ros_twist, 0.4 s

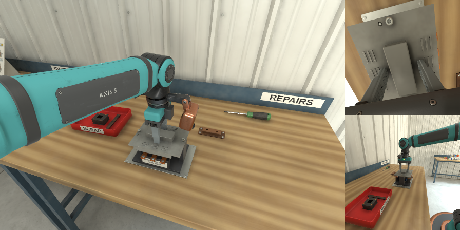R 563 -90 104, 0 0 -100, 100 3 0, 56. Base. Camera 146 -290 515, 76 28 -59, 34 -94 -2

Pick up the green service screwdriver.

twist: {linear: {x: 0.001, y: -0.002, z: 0.030}, angular: {x: 0.00, y: 0.00, z: 0.00}}
gripper: {position: 0.056}
cmd_vel: {linear: {x: 0.000, y: 0.000}, angular: {z: 0.000}}
